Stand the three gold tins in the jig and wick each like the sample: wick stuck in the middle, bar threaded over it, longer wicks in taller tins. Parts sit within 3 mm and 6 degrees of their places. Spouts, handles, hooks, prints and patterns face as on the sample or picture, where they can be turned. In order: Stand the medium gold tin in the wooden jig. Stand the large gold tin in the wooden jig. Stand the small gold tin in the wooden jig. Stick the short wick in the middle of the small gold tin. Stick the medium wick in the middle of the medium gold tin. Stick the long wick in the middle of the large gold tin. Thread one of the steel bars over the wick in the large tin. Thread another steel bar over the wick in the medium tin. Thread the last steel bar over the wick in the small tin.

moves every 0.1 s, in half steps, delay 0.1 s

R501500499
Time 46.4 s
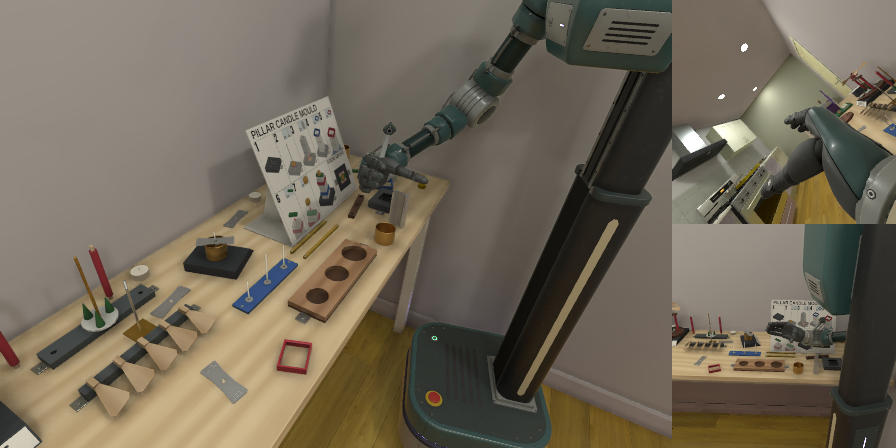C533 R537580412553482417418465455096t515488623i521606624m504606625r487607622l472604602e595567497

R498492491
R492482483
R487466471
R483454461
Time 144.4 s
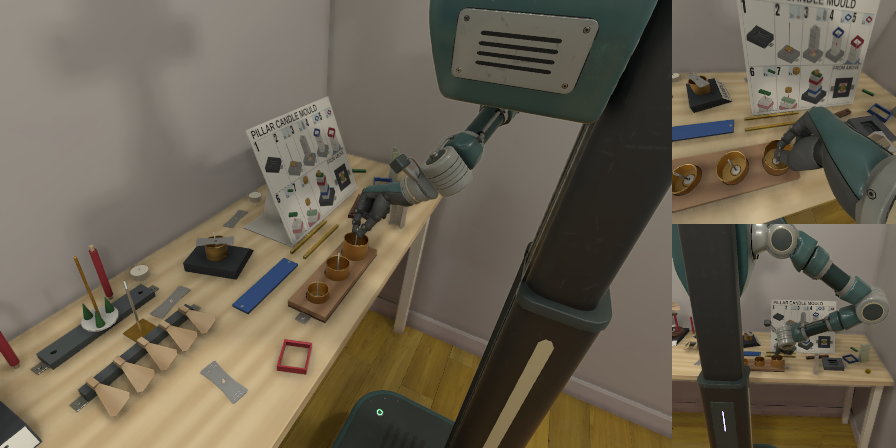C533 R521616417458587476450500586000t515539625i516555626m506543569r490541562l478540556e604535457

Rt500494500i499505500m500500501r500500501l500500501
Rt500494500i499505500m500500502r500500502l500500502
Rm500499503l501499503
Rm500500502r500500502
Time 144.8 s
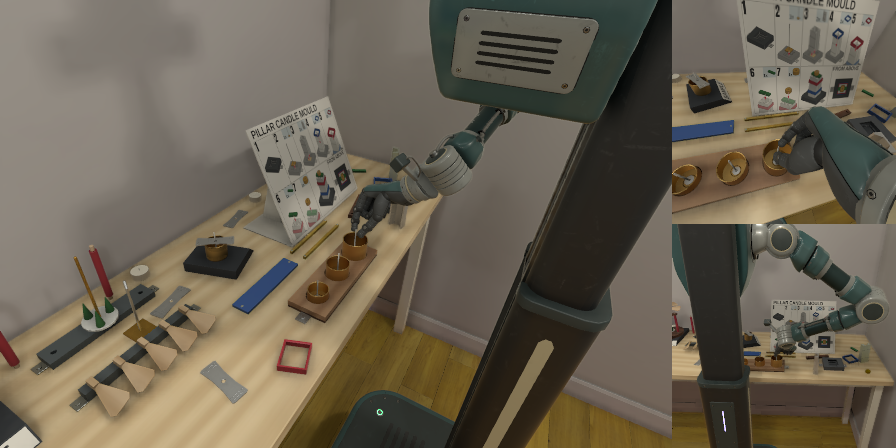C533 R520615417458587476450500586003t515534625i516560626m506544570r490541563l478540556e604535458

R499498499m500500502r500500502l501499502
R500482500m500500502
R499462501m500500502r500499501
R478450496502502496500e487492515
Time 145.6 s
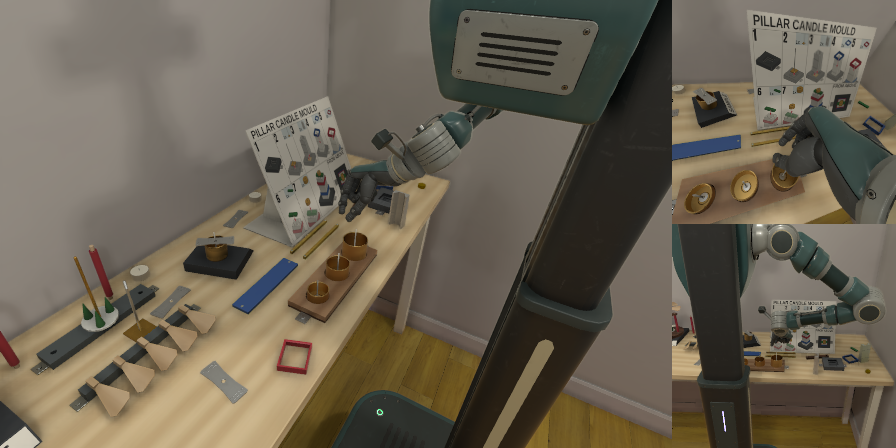C533 R510604416461590479452500588004t515533625i516561626m506543574r490540566l479539559e598539458

R391492473508506485500e391578456
R389494474508506485500e385568451
R391494476508506485500e380556450
R392494483508508485500e380540453
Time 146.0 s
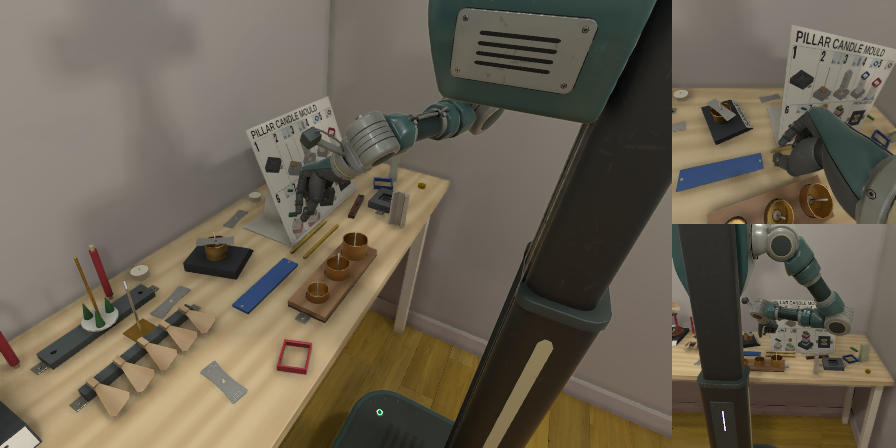C533 R484602410472595486456501590004t515533625i516560626m506543574r490540566l479539559e569559445

R391498491508508485500e382522454
R394504503506506486500e391508461
R400508513506506486500e402498468
R410514526506506486500e415490475
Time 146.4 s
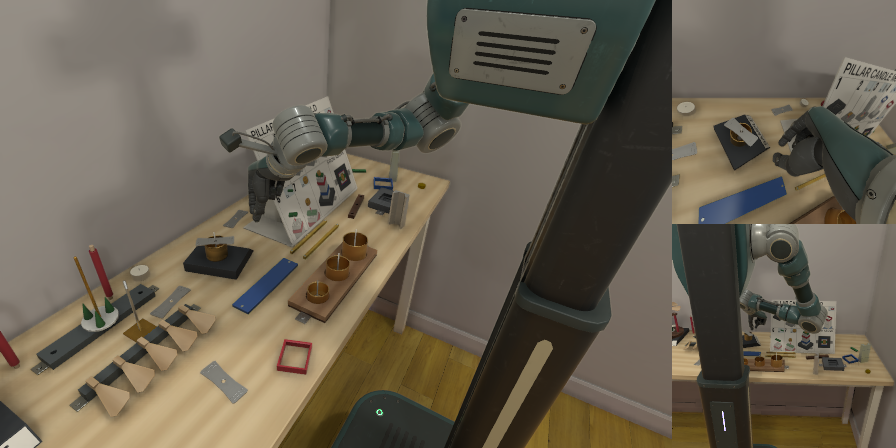C533 R462603409483598492461501592004t515533625i516560626m506543574r490540566l479539559e545562436

R415518537508506488500e422482480
R422522545508506488500e427478483
R426526549506504486500
R443530550506504486500
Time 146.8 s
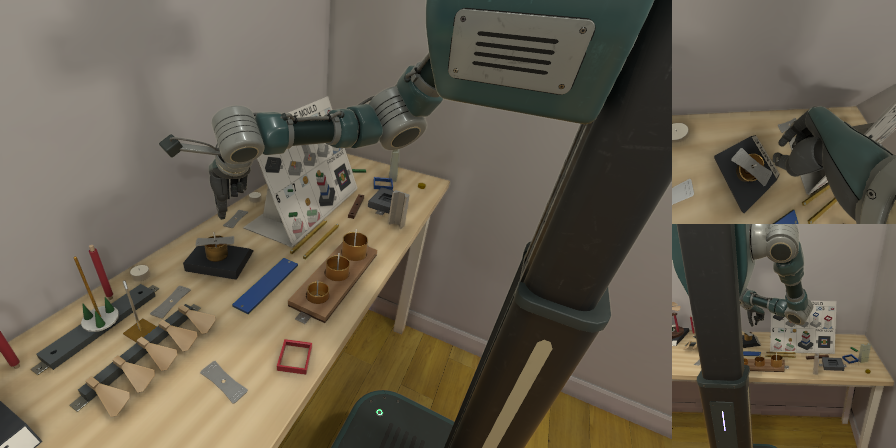C533 R446607417492600497465500594004t515533625i516560626m506543574r490540566l479539559e533559433

R464534549506504486500
R485538549506502486500
R499540547506500486500
R508540544506500486500
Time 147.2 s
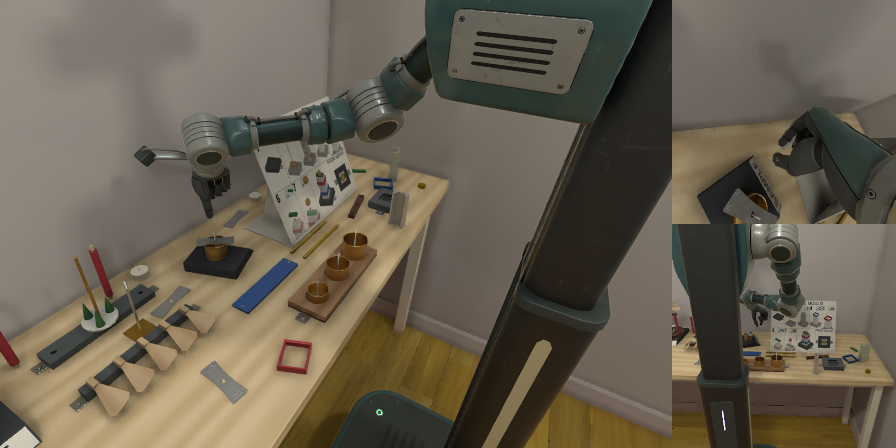C533 R437614428503600501467500594004t515533625i516560626m506543574r490540566l479539559e523555430

R512542540506500486500
R514534533505500490500
R510524523503500492500
R507514513
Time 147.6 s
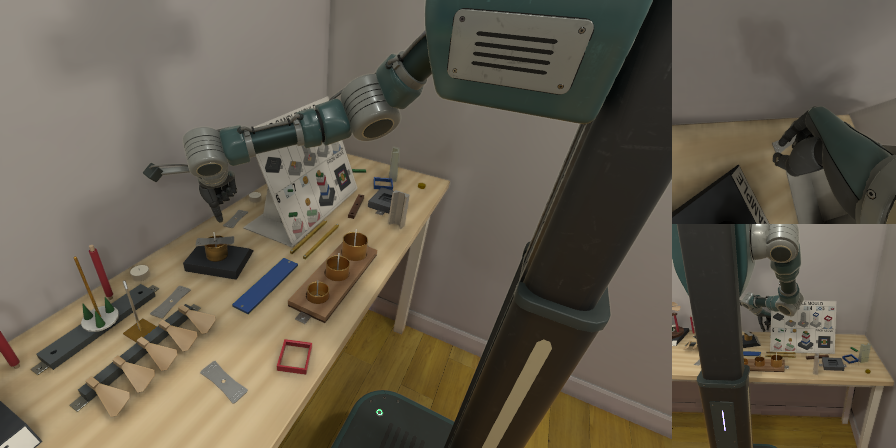C533 R440623437513599504467500594004t515533625i516560626m506543574r490540566l479539559e521554429

hold
hold
hold
hold
hold
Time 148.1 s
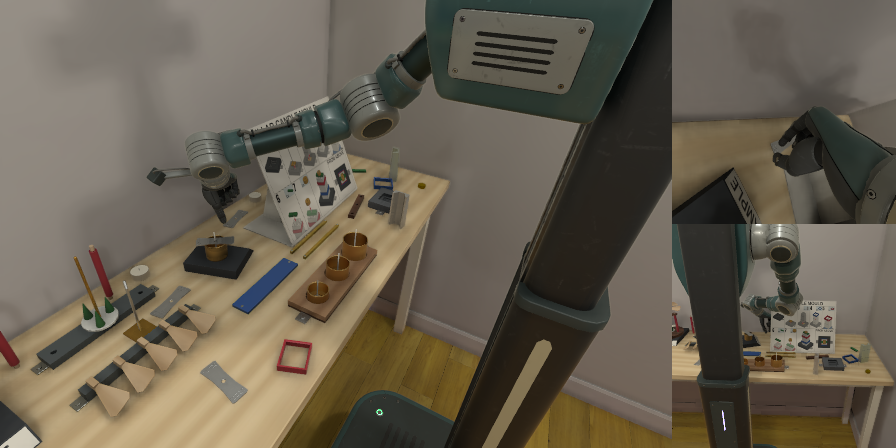C533 R440625439515599505467500594004t515533625i516560626m506543574r490540566l479539559e521554429

R505506509502500496500
R510516520505500490500
R512520527505500487500
R510518526505500487500
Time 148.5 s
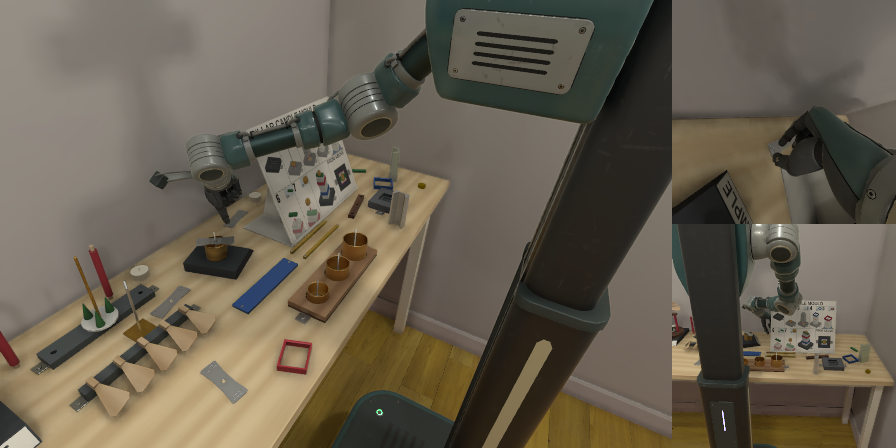C533 R442627442519598507467500594004t515533625i516560626m506543574r490540566l479539559e520553429

R508516517503500492500
R504514507
R503512500
R501510499
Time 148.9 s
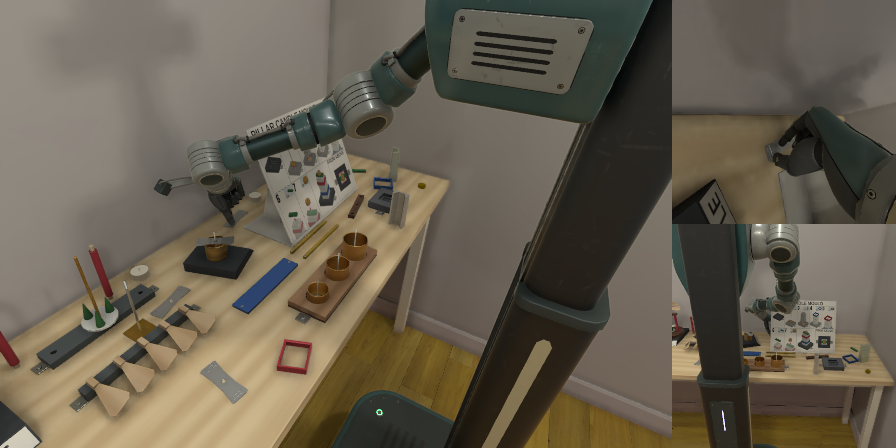C533 R443631446524597508467500595004t515533625i516560626m506543574r490540566l479539559e517552427

R501508499
hold
hold
R498506491498500504500t501500499
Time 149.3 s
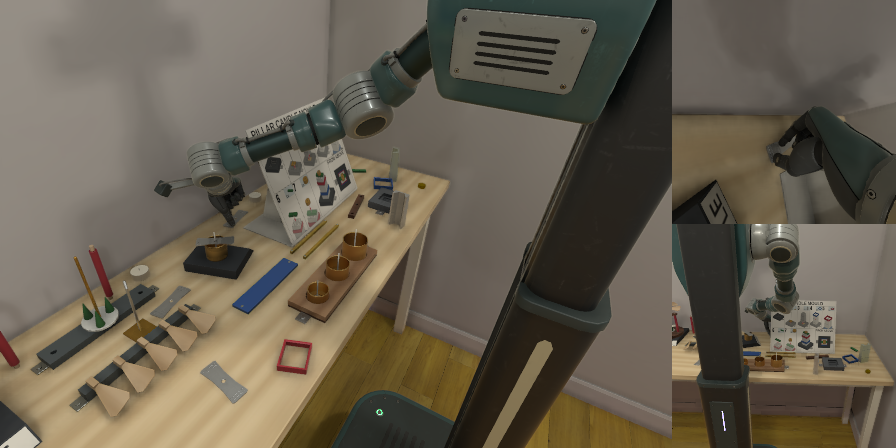C533 R443631446524597508467500595004t514533625i516560626m506543574r490540566l479539559e517552426

R491504484497500508500t501501499
R487504480495500513500e504502504
R485504475494500517500
R484504474492500518500i500500499
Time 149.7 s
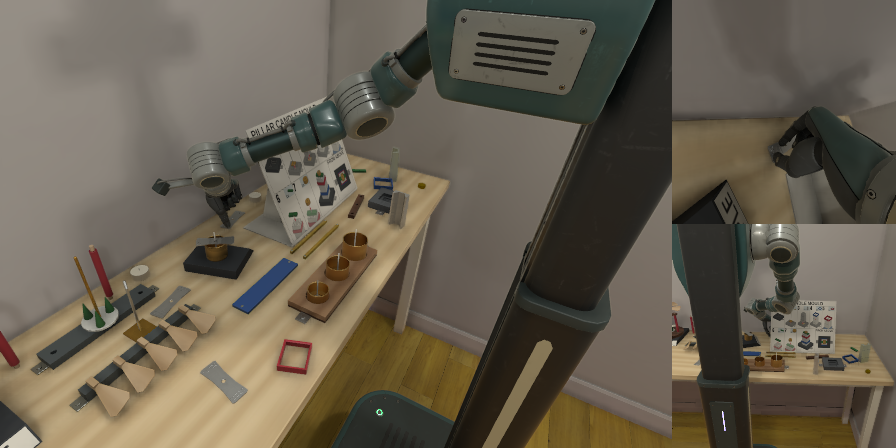C533 R441631444517598507468499595003t515534624i515561626m506543574r490540566l479539559e517553427

R483504472492498518500
R483504472494498517500i500499499
R484504474494500517500
R485502475494506517500t500502500i500497500m500500498r500500499l500500499
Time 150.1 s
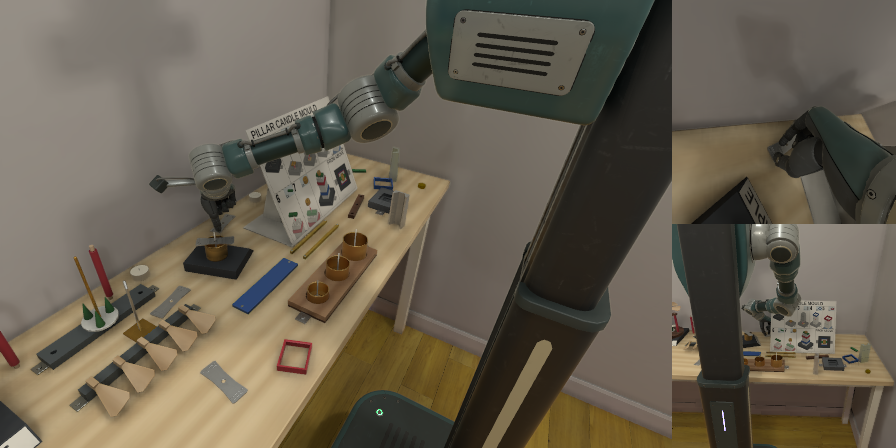C533 R436631438503600502467500594003t515534624i515561625m506543574r490540566l479539559e520555427

R490502480494510517500m500500497r500501498l500500498
R498502486495520515500m500500497r500500497
R506502492498530513500m500500497r500501497l500501498
R507502493500534511500t500498500i500501500m500500502r500500502l500500502
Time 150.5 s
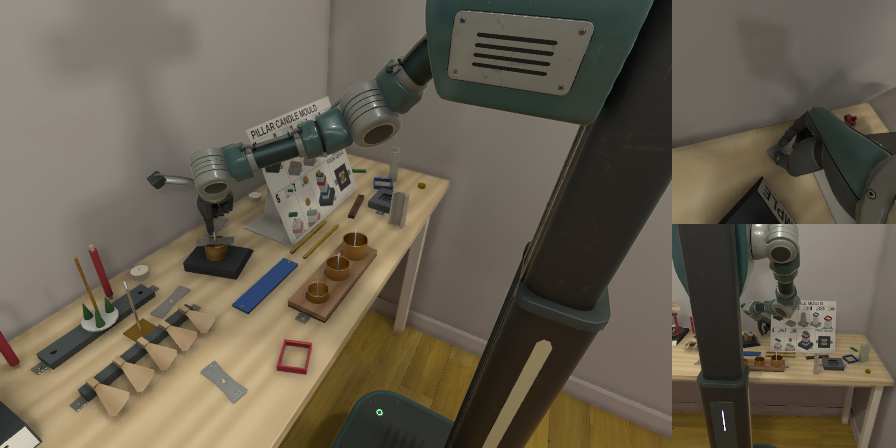C533 R434631436493600499477499597000t515536624i516559625m506544571r490540563l478539558e521556426

R509502492500534511500t500497501r500500502l500500502
R510502493500534511500i500502501
R509502492501536513500t500497501m500500502r500500501l501500501
R507502493501536513500t500496501r500500501
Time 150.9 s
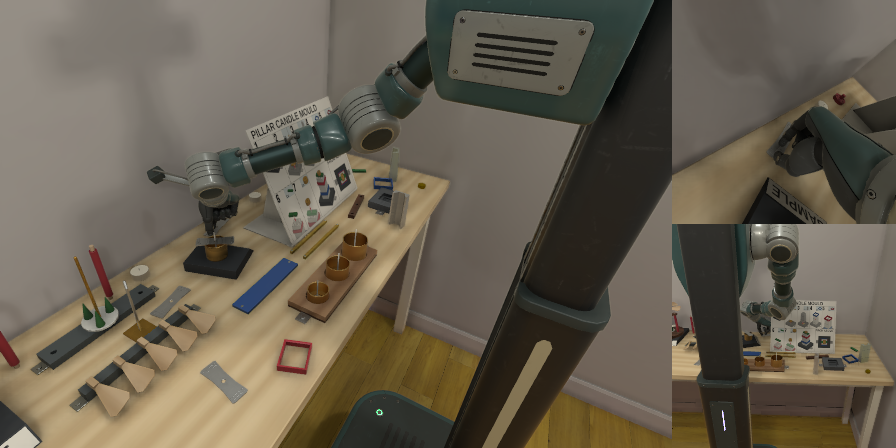C533 R435631435485599501502499600002t515535624i516560626m507543573r490540565l478539559e520557421

R507504493501534510500e483494478
R509504492501534510500e479490484
R507504490502534511500t500496501i499500500e477486486
R506504492502530509500t500498500i499500499e476486489
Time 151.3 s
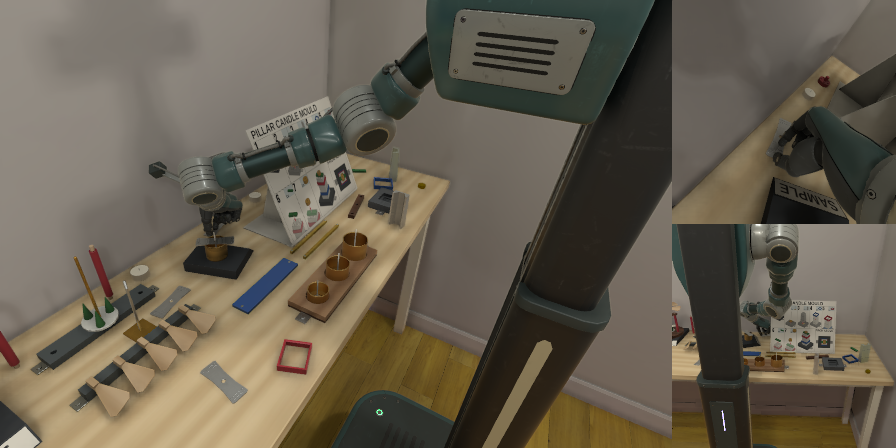C533 R436631434477597507527499596004t515533625i516560626m507543575r490540566l479539560e517556417

R506504495501524507500t500501500e478486491
R506504495500518506500e483488494
R506502495500514503500e487492495
Re490496495
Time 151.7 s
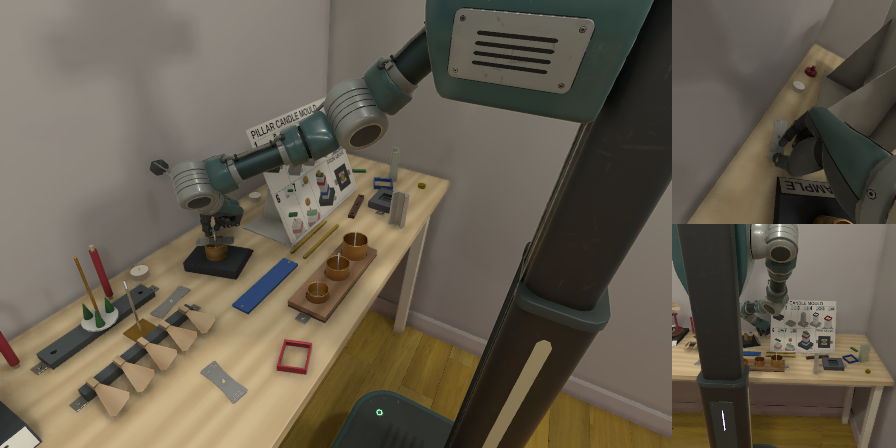C533 R436631433474596513542500591004t515533625i516560625m507543575r490540566l479539560e514554416

R503502497500502500500i499501501
Ri499502501
hold
R501500499
R503490500
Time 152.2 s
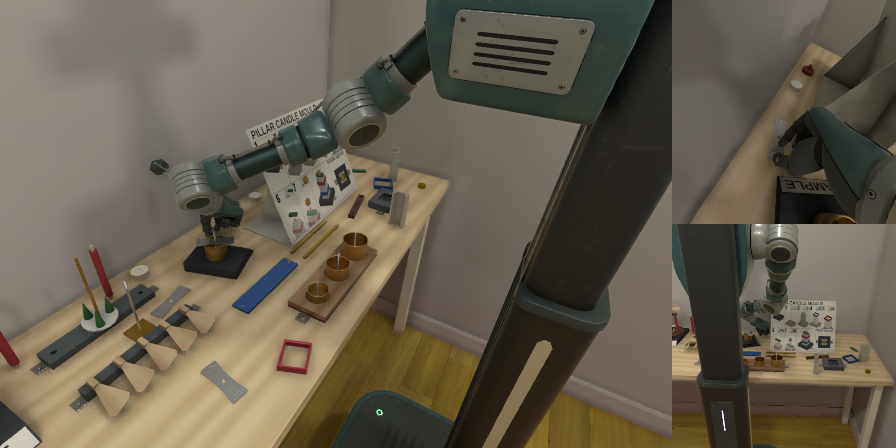C533 R436631433474596513544500590004t515533625i516560625m507543575r490540566l479539560e513553415

R504478507501500501500e505498523
R507480526507500505500
R510490543513500505500i500499500
R513500553514500503500
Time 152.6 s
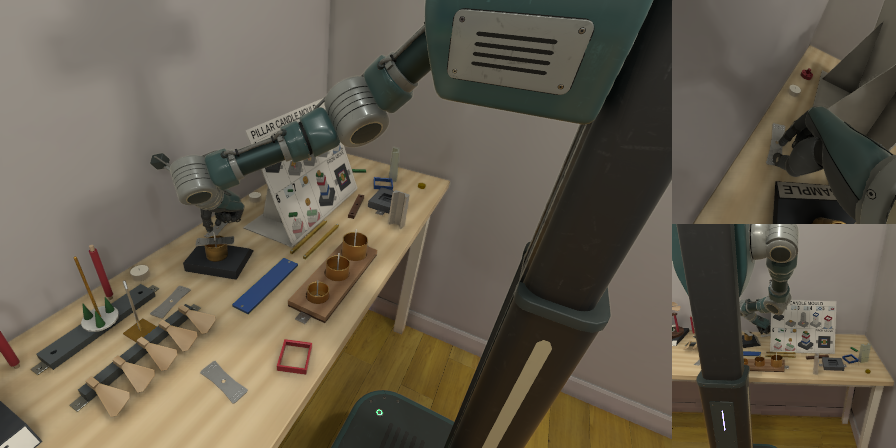C533 R437628437472595516544497590005t515533625i515561626m507543575r490540566l479539560e515554420

R512500551513498505500
R511504539510498505500
R506506524508500503500
R502508511
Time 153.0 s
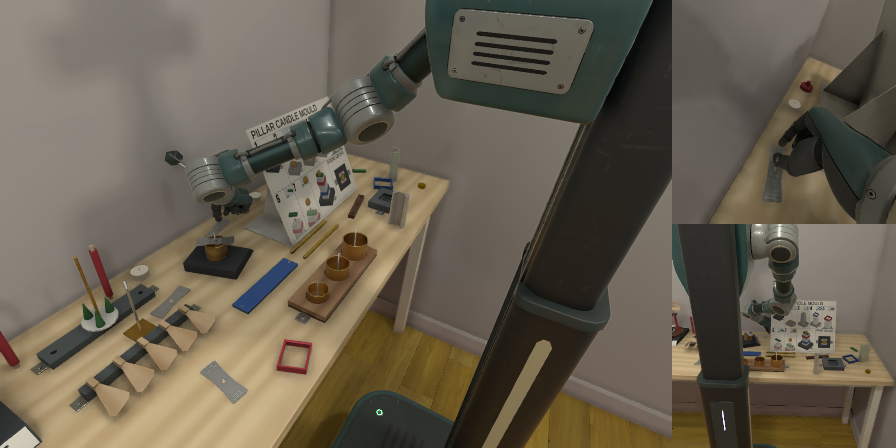C533 R439629447470592523544492590004t515533625i515560626m507543575r490540566l479539560e518554424

R501510501
R504510499
R509508495
R515506489500502500500
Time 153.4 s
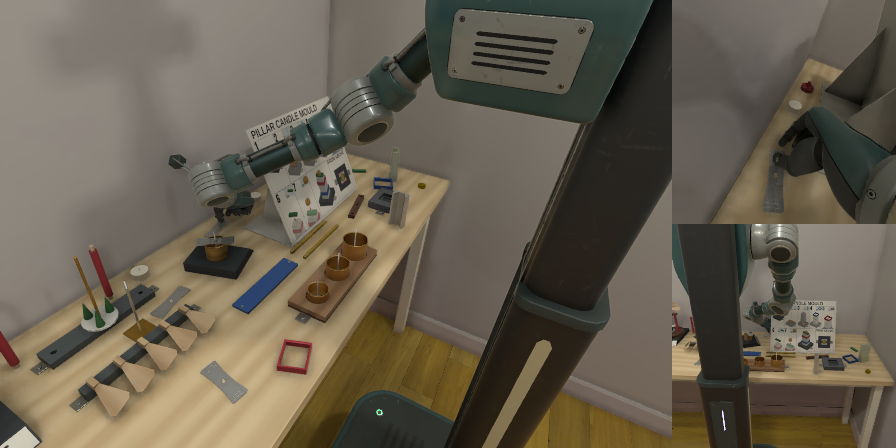C533 R439631448469592525544490589004t515533625i515560626m507543575r490540566l479539560e517554423

R520506484500504497500
R523504481500506497500
R525504480500506497500t496498500
R526504478497504497500t495497500
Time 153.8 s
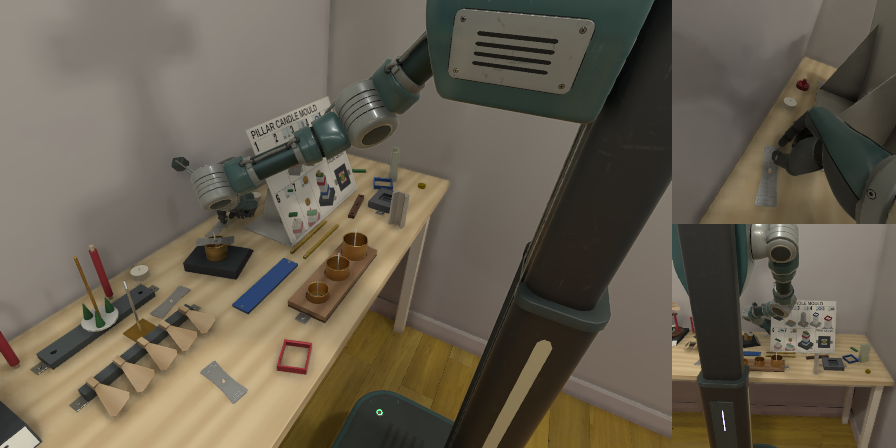C533 R443631446470592526546490588002t518535624i515560626m507543575r490540566l479539560e519556423

R525500480497504497500t496497500
R523502481500504497500e508504503
R522502483500504497500t497497500
R513502488
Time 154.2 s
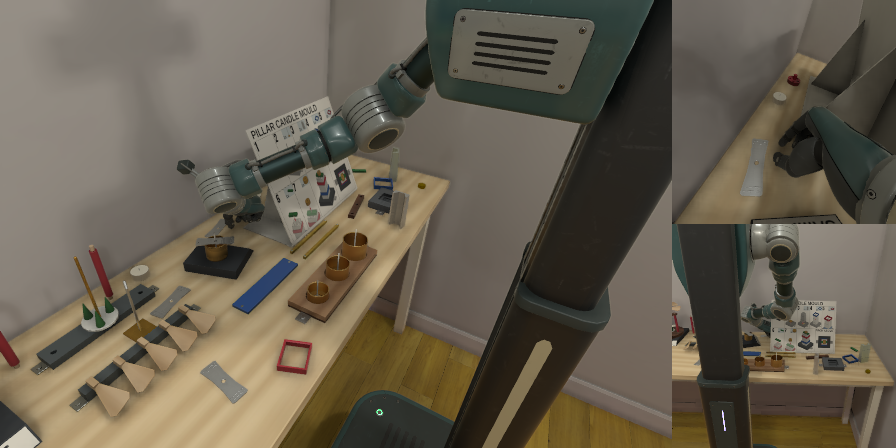C533 R447631442472593526549490587003t515534624i515560626m507543575r490540566l479539560e522557423

hold
hold
R500490500t497497501
R496480504501500501500
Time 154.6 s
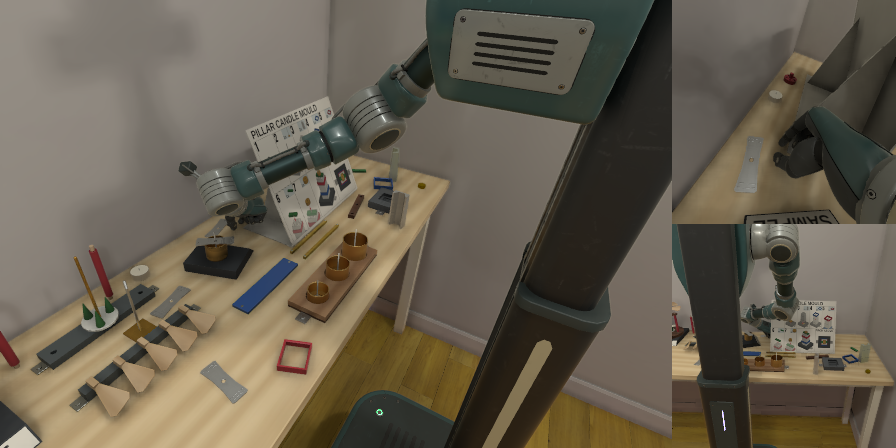C533 R449631441473593526549490586004t515533624i515560626m507543575r490540566l479539560e523558424

R480482516504500507500t500500501
R466492525507500513500t502502500
R458498528506500516500
R456500526506500516500
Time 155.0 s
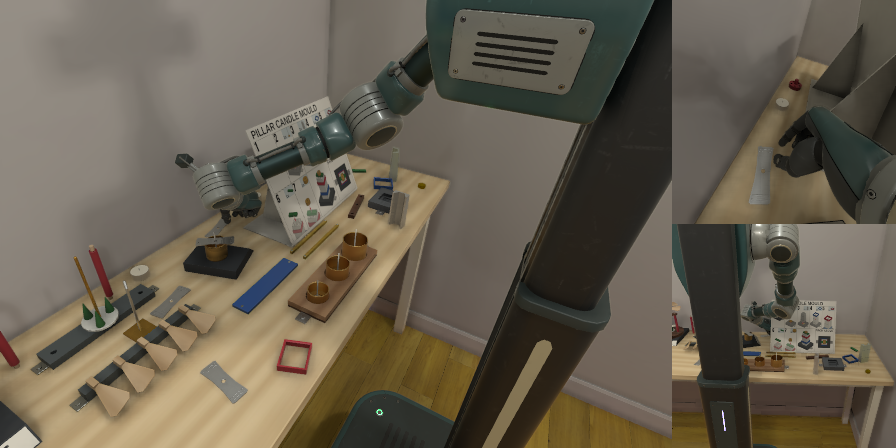C533 R443629446467590529550491586005t514532625i515560626m507543575r490540566l479539560e521557424

R465502524505500514500t501501500
R474504516504498510500
R487506509503498506500
R491506502503500503500
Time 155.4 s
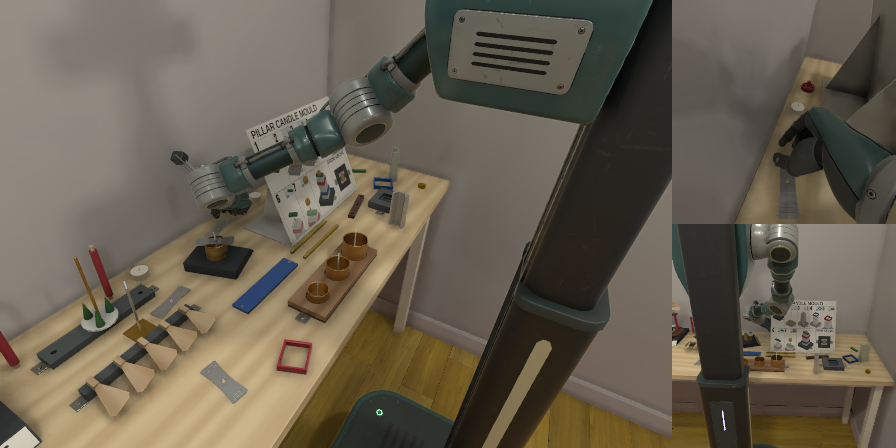C533 R436629451460586531550492586004t515533625i515560626m507543575r490540566l479539560e516554421

R497510500
R499510499
R501506499
hold
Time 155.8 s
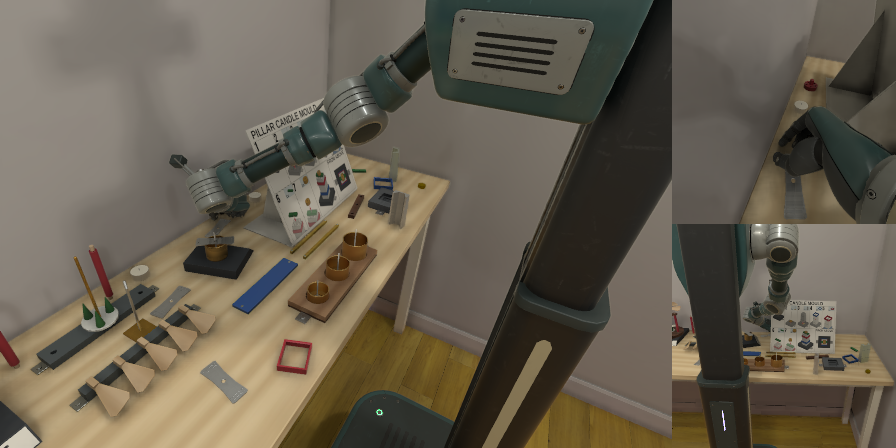C533 R435631451459585532550492586003t515534624i515560626m507543575r490540566l479539560e514553418

Rt500499500
hold
hold
R510502496499500499500t499498500
R517502492499500496500
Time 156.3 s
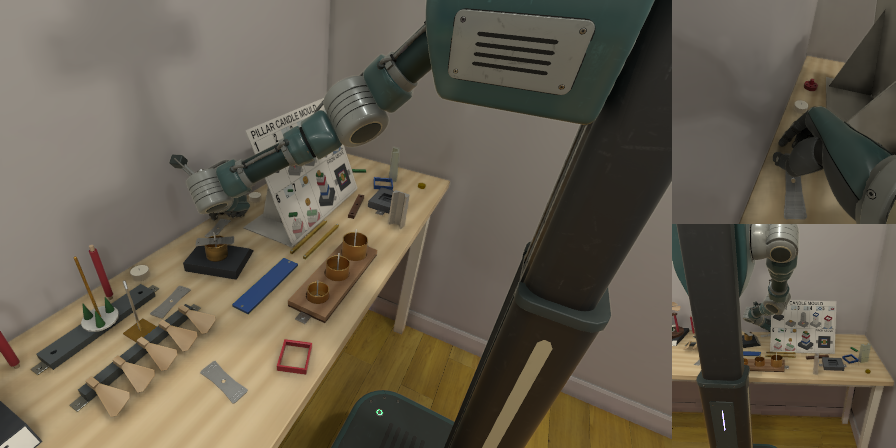C533 R435631451459586531550492586003t516534624i515560626m507543575r490540566l479539560e514553419

R522500488497502494500
R520500487497502494500
R520500487497500494500
R520500490497500494500t497499500
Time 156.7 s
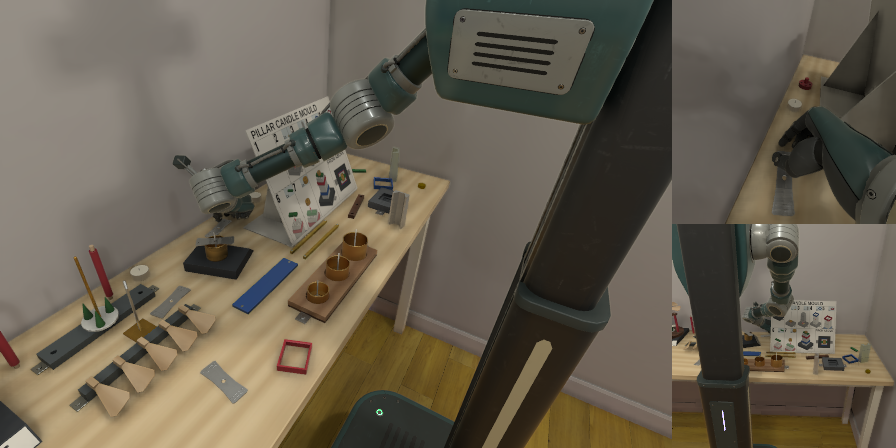C533 R439631449462588530551492586004t517533624i515560626m507543575r490540566l479539560e517555421

R522500488496502493500
R520500487496502493500e505500509
R518500487497500494500t496499501
R518500487497500494500
